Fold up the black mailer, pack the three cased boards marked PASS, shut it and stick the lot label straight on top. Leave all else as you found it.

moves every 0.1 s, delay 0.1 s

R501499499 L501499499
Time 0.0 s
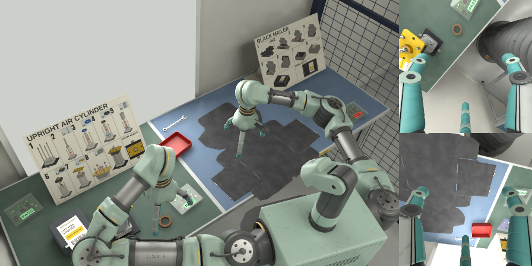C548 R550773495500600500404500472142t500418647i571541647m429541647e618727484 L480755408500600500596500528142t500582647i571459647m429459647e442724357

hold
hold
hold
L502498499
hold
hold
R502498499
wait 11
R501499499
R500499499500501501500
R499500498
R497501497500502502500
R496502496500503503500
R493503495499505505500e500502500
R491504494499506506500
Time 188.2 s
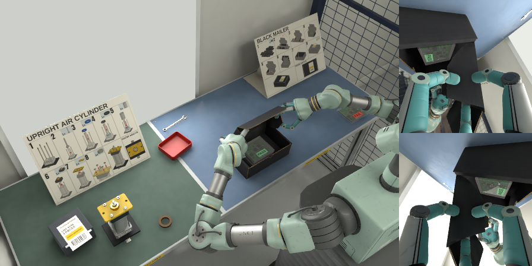C548 R591789533412547508495506400027t500479633i517512632m480511633e712770517 L549789503522547586404493528026t500521633i516489632m480490634e516787390

R509520485527494520500i503501502m503498499 L510520486527506519500i503497502m504501497
R507517488523495517500 L508517489523505516500
R505512492516497511500 L505512493515503511500i503498502m504501497
Rm503499498 L503507496m504501497
R501502498504499503500m503499498 L501502498504500503500
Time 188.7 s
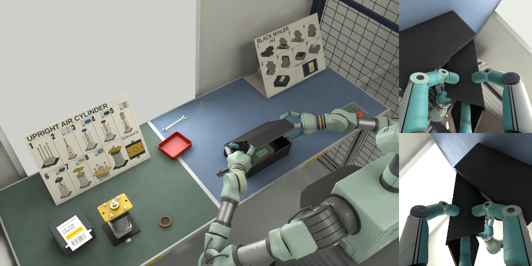C548 R594794529404527512497532405027t500479633i518511632m481510633e719781509 L552794500521527594410468529027t500521633i518489632m481490633e523797378

Ri502501502 Li502498502
Lm504501497
Rm504499498
hold
R500501499502500500500t500498499i503503502m502500497
R503501497509500497500i504503502 Lm505501497
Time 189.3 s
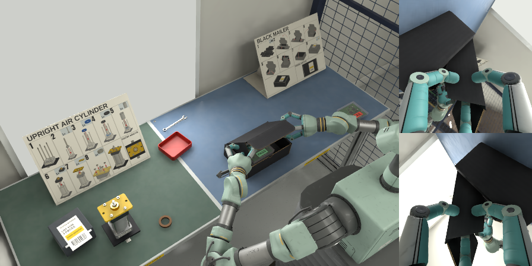C548 R594794529404525512497534406027t500478633i518510632m481510633e720780509 L552795500520525595410466528027t500521633i518489632m481489633e523797378

R505502495519500494500t500496500i506505502m500502497 Li502499503
R507503494532497490500t500496500i509506502m498503497
R507503495540495487500i508507502m497503498 Lm505502496
R506503495534495489500t500498500i508507502m496502500 Li502498502
R505501494m497501502e502504497
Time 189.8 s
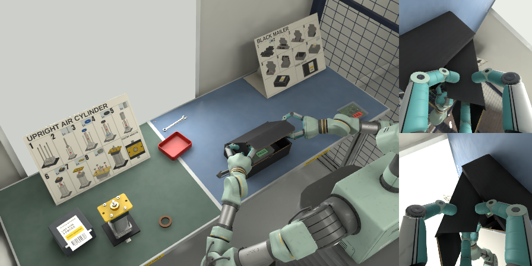C548 R596796528407531519507565425039t500474632i526516634m479514630e721781508 L552795499520525595410466528026t500521633i519490633m482489633e523797378

R507500491i499500499e504510491
R510499487i496497498m499500502e508513487
R517495488501500500500i496496498e514506488
R524491490i497497499e522495490
R534486495e532481493
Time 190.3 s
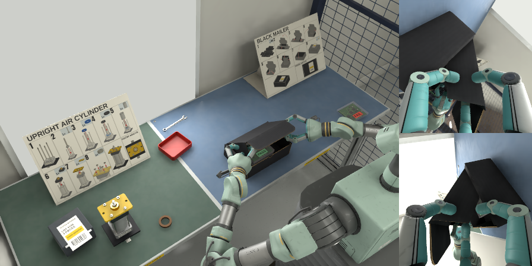C548 R601795524407532520509571430039t500473632i524514633m476514633e725783504 L552795499520525595410466528026t500521633i519490633m482489633e523797378

R539480497499500499500t500495500i503502500m496502500 Li501497502
R534469494496499490500t500492505i511506510m489506510
R525460487492498479500t500483513i517510513m483509513
R516453480489497470500t500477513i522512512m478512512
R510452476487497465500t500476508i518511505m482510505 Li501496502
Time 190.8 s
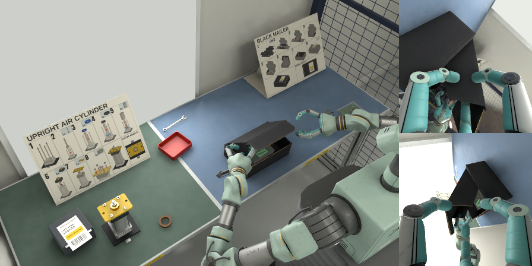C548 R612785521413546517520564426075t500456644i540523645m460523645e732767509 L552795500520525595410466528026t500521633i519490633m482489633e523797378

R503456473486496463500i512507502
R493462473486496463500
R479471473486496463500i502501500
R466479474486496463500
R456485474487496462500 Li501496502
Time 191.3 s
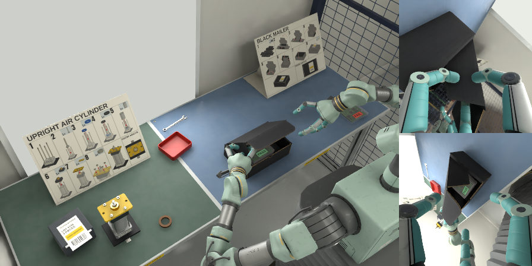C548 R608772510448585499549529418103t500440646i552530647m449529646e707747525 L552795500520525595410466528026t500521633i519490633m482489633e523797378

R452489475487497462500
R450491475488497462500
R449492476488498463500 Li501496502
R450493480488498465500
R452494485489498466500
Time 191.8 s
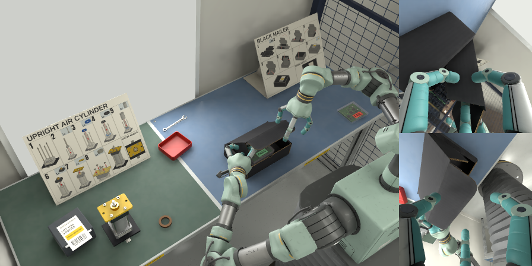C548 R591770502491598483557492419103t500440646i552530647m449529646e664728525 L552795500520525595410466528027t500521633i518490633m481489633e523797378

R456495501491498472500
R461496519493499480500
R473496526496500489500 Lm506503497
R485497521
hold
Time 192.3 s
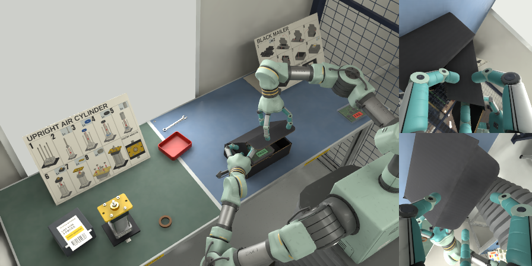C548 R577769506518595473553468422103t500440646i552530647m449529646e638717513 L551795499520525595410466528027t500521633i518490633m481489633e524797378

Lm506504496
hold
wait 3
R503499500 Li500495502
R504499500
hold
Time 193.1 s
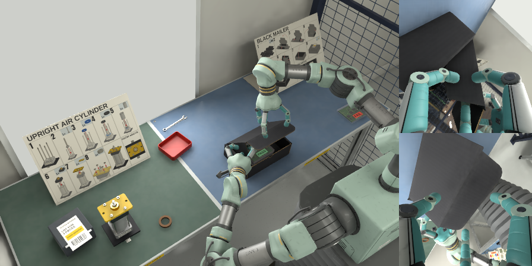C548 R577769507518595474553468421103t500440646i552530647m449529646e637717512 L551795499520525595410466528026t500521633i518490633m481489633e524797378

R503499500
hold
hold
R504510494505500503500
R506520490510499506500 Lm506503496
R508528487514499510500 L502500500m506503495
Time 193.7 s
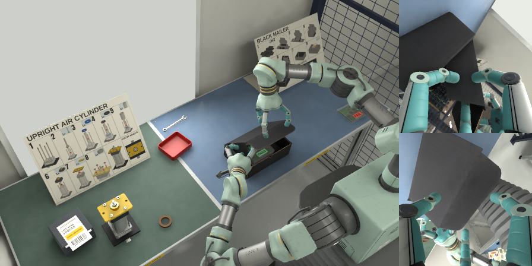C548 R578770507517596476553470421103t500440646i552530647m449529646e639719514 L551795499520525595410466528026t500521633i518490633m481489633e523797378

R508526487516500511500 L502500500501501501500t500502500i502494502m504503496
R506518490512500510500 L501500497501502509500
L500501494501505520500t500504500i505492502m502501496
R502504497m499501501 L499501493502507534500t500504500i508491502m499500496
L500502493502508542500e491489500
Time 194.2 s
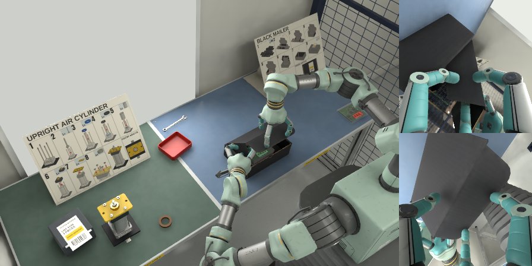C548 R579778504506599492556490418103t500440646i552530646m449530646e646724519 L551795499520527594416456530030t500524633i519488632m481489632e521795377

L501501493502506535500i507493501m498499497e498498500
L504500493502504522500i502499500m499499499e505506498
L507499489i499504499m499498500e509511494
L509499485i497505499m499499501e512513490
L506496480m499499502
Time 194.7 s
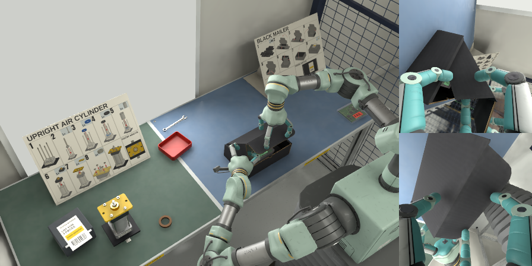C548 R579779504505600492556490418104t500440646i552530646m448530647e646724519 L552796496516531594439429534039t500527633i526483633m478487630e522796375

L501491474m499499502
L493486468
L485481465498500500500i500501500
Rm501499499 L472478474490500501500m500500501
L460477489480500501500
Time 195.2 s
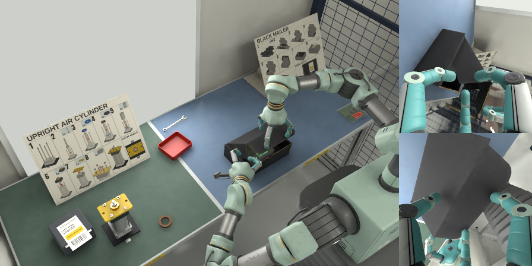C548 R579779503505600492556490418104t500440646i552530646m448530647e646724519 L549792484516533593439429535038t500527633i524486633m477486632e519790364

L453479510473500502500
L453484527470500502500
Rm499501500 L459488541470501502500
L466492550470501501500t500503499i502498499m497499500e484459586
L475495557472501501500t500507503i510494507m490494508e493460593
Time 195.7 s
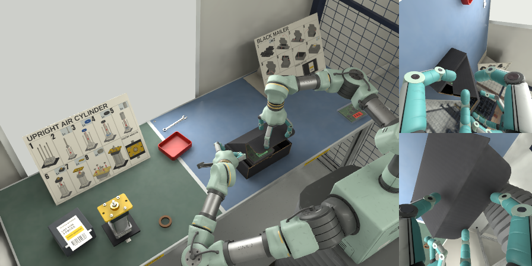C548 R579779504505600492556490418104t500440646i552530646m448530646e646724519 L531788493515565575440445559039t500527633i524486633m477486632e507771384

L483497562474500502500t500514511i516491513m484491513
L490500565475500503500t500520513i514492511m486492511
L496502567477500503500i511494507m489494507
L504506565478500503500t500509504
L512509561480500502500
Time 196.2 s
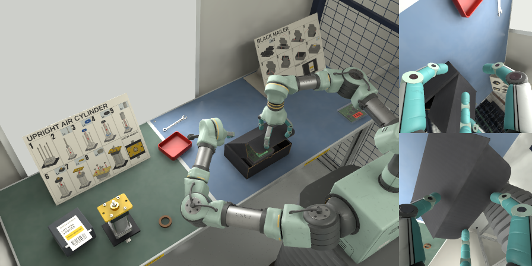C548 R579779504505600492556490418104t500440646i552530646m448530646e646724519 L526790515514584552442465573080t500548646i541476646m459476646e511756420

L524513554483500502500
L536517547486499502500
L545521543488499503500
L550525539489499502500
L548530529489500502500
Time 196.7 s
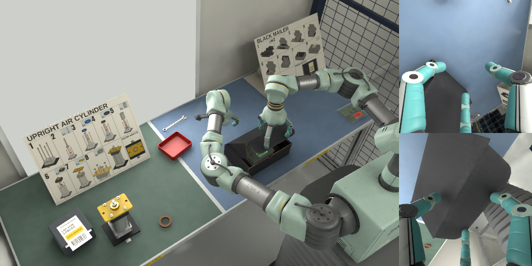C548 R579779504505600492556490418104t500440646i552530646m448530646e646724519 L539797536512594531442482580084t500550647i543475647m457475647e529749447

L542535516489500502500
L529528505492500502500
L517517500
L507506498
hold
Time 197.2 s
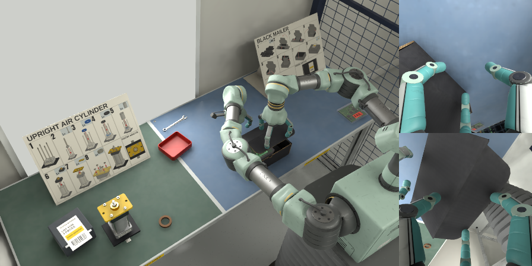C548 R580779504505600492556490418104t500440646i552530646m448530646e646724519 L549807540511597521442489581084t500550647i543475647m457475647e541751457

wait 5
R500499499 L502498498
hold
Ri500499501
hold
hold
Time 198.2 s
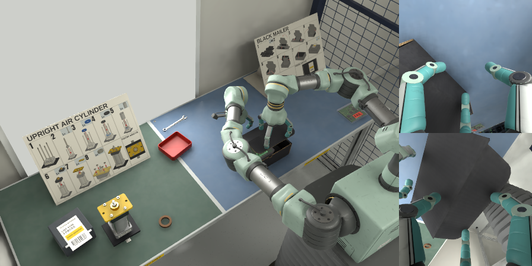C548 R579779504505600492556490418104t500440646i552530647m448530646e646724519 L550807540511597521442489581084t500550647i543475647m457475647e541751457

hold
L506503492497500503500
R501501499502500501500i499499500 L510506487495500505500
R503510497508500505500 L510506487495500505500
R504520496516500510500
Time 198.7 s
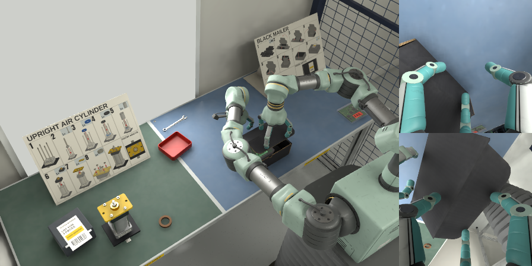C548 R579779504505600493556491418104t500440646i552530647m448530646e646724519 L551809538508598518443490581083t500550647i543475647m457475647e541751456

R504527496519500513500i499499499 L503501495
R502528498519500513500i500500499
R499526501514500511500m500499501 Li500498500
R495525505509500507500i501501500
R493523510m501498501 Li500497500
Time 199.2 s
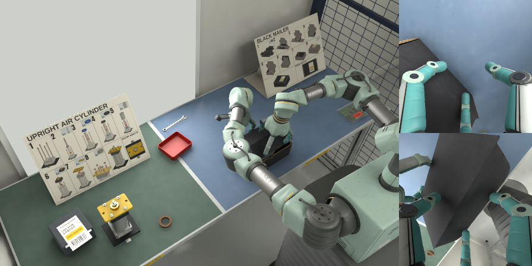C548 R580789504490599514556517419104t500440646i552529646m448531646e650731521 L552809537506599516443490582083t500550647i543477647m457476647e541751457

R492522512501500501500 Li500496500m499499500
R494519509501500500500m502497501
R498517503501500501500 Li500495500
R501515498501500500500m502496501
R503513495
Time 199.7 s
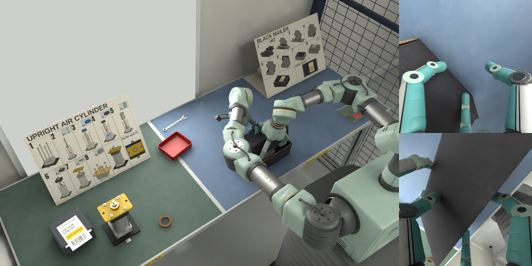C548 R577796507488598516555520419106t500439646i552531647m447532647e650736521 L552809537506599516443490582083t500550647i543476647m457475647e541751457

R504512495499500498500m502495500
R504512494497500497500t500499501i502501500m499497500 Li500495500
R504511495494500495500i503501500
R504509495491501494500t500498501i504502500m496498500
R504508494t500498501i504502500m494498500 Li500494500
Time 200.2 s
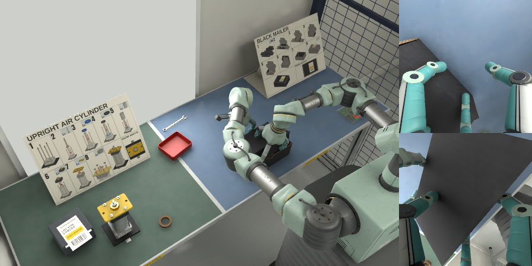C548 R578800506490598515556518419111t500435646i554532647m447532647e649738521 L552809537506599516443490582083t500550647i543476647m456475647e541751457

R505509494494501496500m495498500 Li500494499m500498499
R505510493t500496501i505503500m492501500
R506511493t500496501i504502500 Lm500499500
R505512493t500497500m494504500 Li501495500
R503513495m498503500 Lm500500501
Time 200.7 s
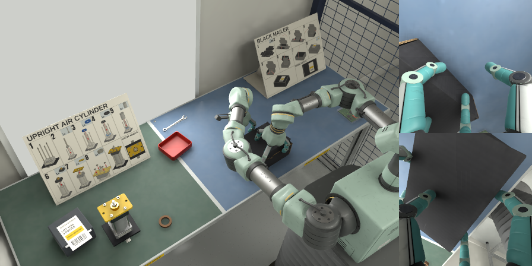C548 R580804503493599509556512418126t500428647i560535647m437533647e650741521 L552809537506599516443490582084t500550647i543474646m456474646e541751457

R502511497m501502500
R501510498t500501500m503501500
Li501498500
Rt500503501 L501499498
R501506499 Li500498500
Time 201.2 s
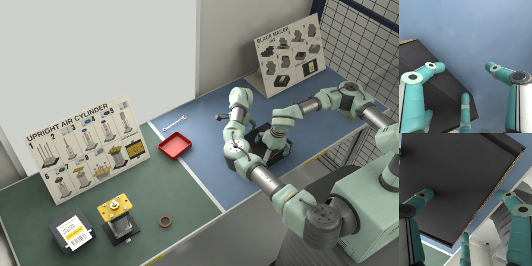C548 R580806503492599511556513418126t500427646i561535647m439535647e650742521 L552809536506599516443490582085t500550647i544474647m457475647e541751457

Rt500504501 Li500498500
Rt500505501 Lm500500499
Li500499500
R502503499t500505502 L500499500
R502490498t500505502 L497495505
R503477499497501497500t500508502i497498500m503499500 L493489511
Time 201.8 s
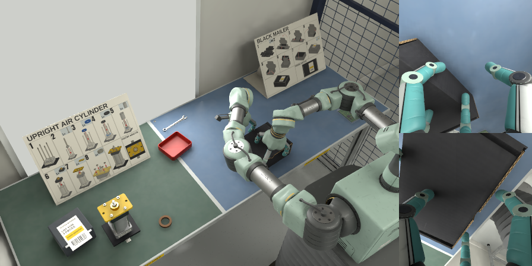C548 R580806503492599511556514418125t500428646i561535647m439535647e650742521 L552809537506599516443490582084t500550647i543474647m457475646e542751457

R510471500496509498500t500514501i490494500m510495500 L493472511i500501500
R518470501496518500500i490494500m510495500 L496457504500498500500t500496500i497503500m504502501
R528478503496525501500t500506499i490494500m509494500 L500457483499488499500t500489494i490507494m510506493
R535486504496528501500t500503499i490494500m509494500 L502467463497477498500t500489493i490507493e467494478
R538490505497530501500t500503499i490494500m510494500e533509510 L501480445494466497500t500489498i487508498m513508497e457505467
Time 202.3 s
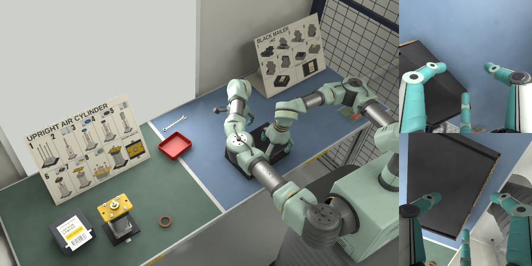C548 R587797504494600508537509407097t500442647i548527647m451528647e656738523 L550797536505599515436492576064t500540642i535480642m466480641e539744456

R540493506497533501500t500506500i490494499m510494500 L501485432493457496500t500498497i498501497m502501498e454510460
R542494506497536500500t500508500i490494494m510494496 L501486424492452496500t500492497i490506497m510506497e455511456
R544494507496538500500t500509500i492496495m510495493 L502487419492448496500t500502498i503498498m497498498
R545493507496539500500t500508500i495497495m505497496 L503487417492448497500t500497499i497502499m503501499
R545493507496539500500t500511493i498499497m503499496 L503491416493451498500t500504500i505497500m494497501e465506454
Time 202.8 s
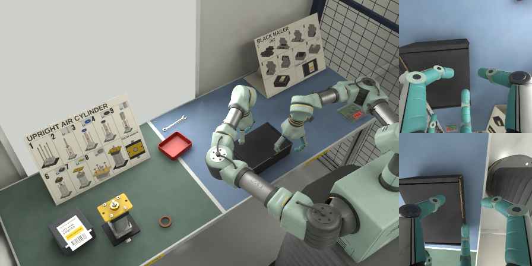C548 R603795507497600505491505401067t500453647i534519641m466520642e670742527 L550792509503600509403500526053t500535640i529483639m471483639e522748440

R545493507497539500500t500506499i493496497m506496498 L503494415493455499500e468506453
R545494507497539500500t500501499i500500499m501500498 L503497415494458499500i504498500e470502452
R545494507497539500500t500504498i499499500m501499500 L503498415494459499500m498499500e472503450
R545493507497539499500t500514495i489494496m511493496 L503499415494460499500e476503451
R545493507497539499500t500503496i502501500m498501500 L502499424494464499500e480501455
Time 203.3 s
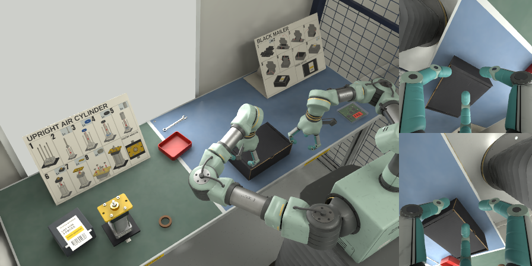C548 R620793510498600502442500418053t500464642i529517639m471517639e687745528 L551791477500600504405501469059t500538639i533481639m467482640e510749421

R545493507498539498500 L502499447496475500500e486499468
R540494506498535499500
R528496504499524499500
hold
hold
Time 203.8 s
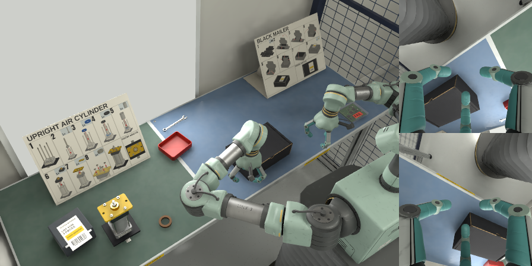C548 R633791512499600500415500447059t500462640i533519639m467519640e700747526 L552791463500600500414500449059t500538639i533481639m467481640e506749413

hold
hold
hold
B500502501
L501499499 B500511504
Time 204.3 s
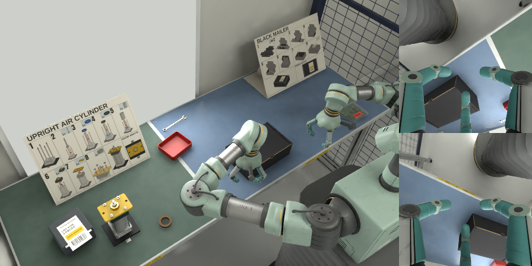C548 R634791512500600500414500449059t500462640i533519639m467519640e700747526 L551791463500600500414500449059t500538639i533481639m467481640e506749412

B500527508
L497500497500500499500 B499542512
B499553516
B499558518
B499557517
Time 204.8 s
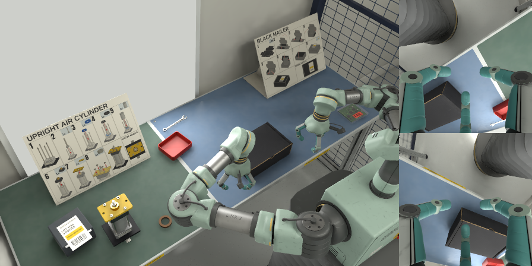C548 R614791502500600500416500446059t500462640i533519639m467519640e676747518 L534791450500600500416500446059t500538639i533481639m467481640e488749394

B499550515
B499538512
B500523507
hold
hold
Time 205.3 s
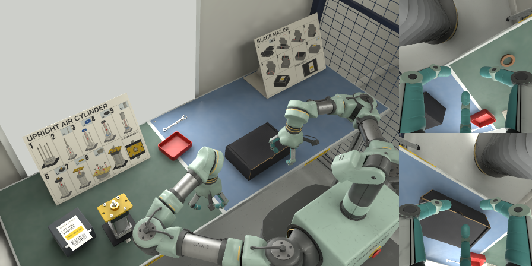C548 R593791490500600501418501442059t500462640i533519639m467519640e660747510 L515791435501600500418501443059t500538639i533481639m467481640e475749382

hold
hold
hold
hold
hold
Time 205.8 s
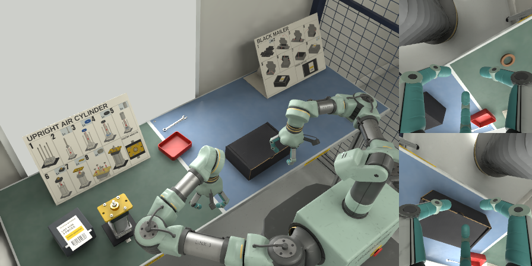C548 R593791490500600500418500442059t500462640i533519639m467519640e659747510 L515791435500600500418500443059t500538639i533481639m467481640e475749381

hold
hold
L491499481504516502500t500496497i493504493m507503493
L481499462508533504500t500490495i499501500m501500500
L471499444512547506500t500492497i492505498m508504498
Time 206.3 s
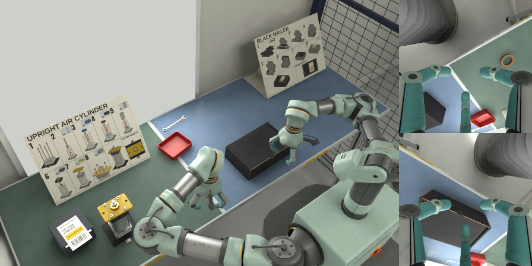C548 R594791491500600500418500442059t500462640i533519639m467519640e659747510 L513791432499600502412500453051t500533637i529483636m471483636e473748376

L469499437513553508500t500502500i498501497m501501497
L468499436513555510500t500496497i494503495m506504495
L467499439512555512500t500496498i495503497m505503497
L462501445511555515500t500486492i483510488m517510488
L456503453510554517500t500501499i498501499m502501499
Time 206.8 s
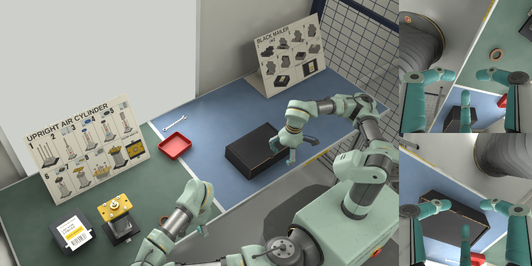C548 R593791490500600500418500442059t500462640i533519639m467519640e659747510 L500791410495597522403490522031t500525632i520489631m480488631e474743334

L448506461510554519500t500501500i501499501m499499501
L442508467510553521500i507496505m493496505
L439509471510552524500
L437509472510551526500i502499501
L438509473509550528500
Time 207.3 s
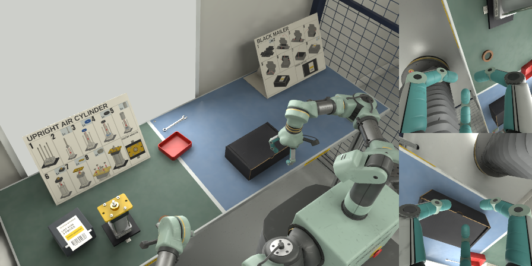C548 R593791490500600500418500442059t500462640i533519639m467519640e659747510 L481794398492592538439465571034t500526632i522488632m478487632e488733304

L439509473509548529500
L441508475508545529500e516491482
L443507477507541529500e511498487
L443506483506538530500
L439505491506536530500
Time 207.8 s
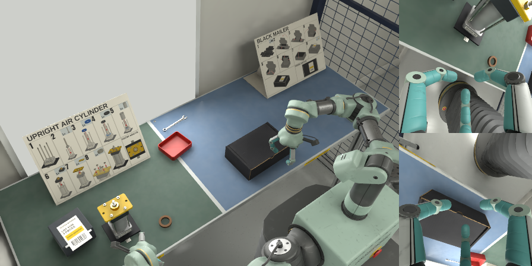C548 R593791490500600500418500442059t500462640i533519639m467519640e659747510 L458798389488583554505446584035t500526632i522487633m478487633e494729296

L433504501505534530500
L427502512504531529500
L423500520504529529500
L422499525504528528500
L432498523503524524500
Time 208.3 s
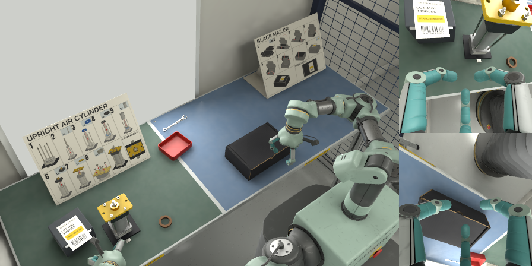C548 R593791490500600500418500442059t500462640i533519639m467519640e659747510 L431800392484574565558453567035t500526632i522487633m478487633e486736306

L455497515502516517500
hold
L493497502
hold
hold
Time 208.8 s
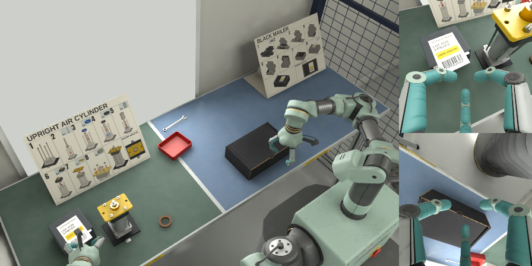C548 R593791490500600500418500442059t500462640i533519639m467519640e659747510 L416799397483570570576464554035t500526632i522487633m478487633e481740315

hold
L494512508500501500500t500498500i498501499m502501499
L487522515t500496499i495503498m505503498
L482525520t500498499i498501499m502501499
L481519521t500497499i496502498m504502498
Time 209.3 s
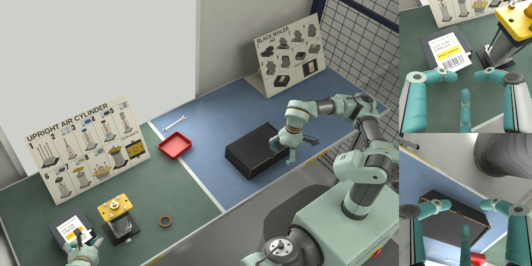C548 R593791490500600500418500442059t500462640i533519639m467519640e659747510 L413804400484570570577464553029t500523632i519489631m481489631e478743321

L483510520500500501500t500500501i499500500m501500500
L487504517t500498499i496502498m504502498
L491500512t500501501i502499502m498499502
hold
hold
